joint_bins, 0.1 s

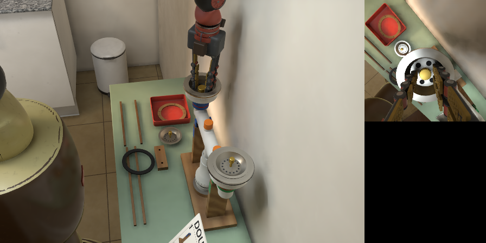R joints -13 14 29 91 0 47 142, 582 133 327, -1 0 -100, 78 -62 0, 32. Torso joints 418. Camera 351 -675 1011, 15 69 -71, 98 -19 2

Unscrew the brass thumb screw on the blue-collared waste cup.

127 128 128 128 127 129 129 27 128
